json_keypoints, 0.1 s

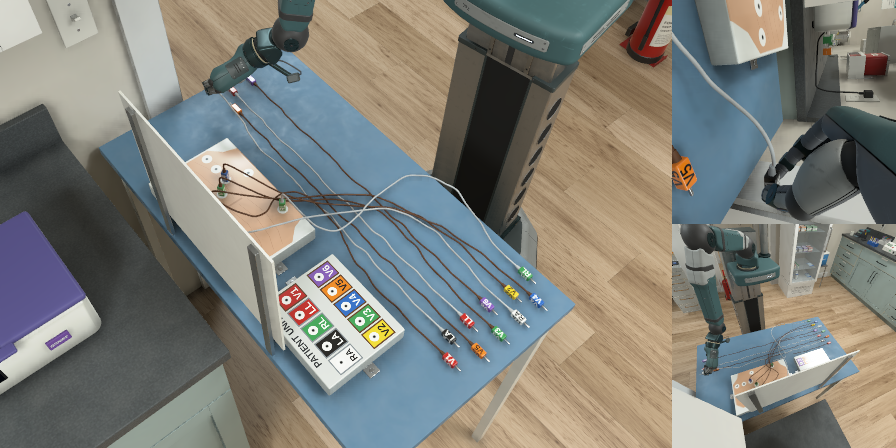R 483 -431 81, 0 -68 -73, 100 -6 6, 2, tips 15 34 124, 16 57 125, 6 44 64. Base. Camera 1148 493 1199, -42 -36 -83, -66 76 1
{"arm": {"points": [482.3, -350.0, 169.1, 472.0, -430.7, 80.3, 493.8, -432.1, 81.7], "thumb": [14.9, 33.5, 123.9], "index": [16.1, 57.2, 125.3], "middle": [6.5, 43.5, 63.6]}, "base": [0.0, 0.0, 0.000]}

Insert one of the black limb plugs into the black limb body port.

{"arm": {"points": [511.5, -343.6, 206.8, 510.6, -404.5, 102.9, 529.7, -408.6, 107.0], "thumb": [16.4, 44.6, 120.4], "index": [17.6, 47.2, 121.8], "middle": [6.4, 44.4, 63.3]}}
